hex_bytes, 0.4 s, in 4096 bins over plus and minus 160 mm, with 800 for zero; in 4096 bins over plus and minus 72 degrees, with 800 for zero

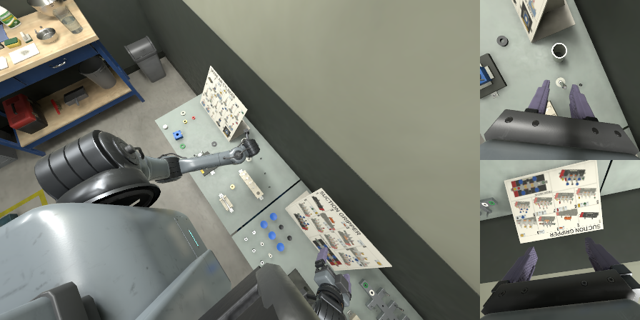R 342 671 -172, 56 71 42, -60 0 80, 94. L 48 871 361, -1 93 36, 100 0 1, 40. Base. Head 53 71. Camera 1064, 0 95 32, 100 0 0

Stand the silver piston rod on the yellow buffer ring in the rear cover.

8008008008008008000007FC86F88F81967878E92A8047FD800800800
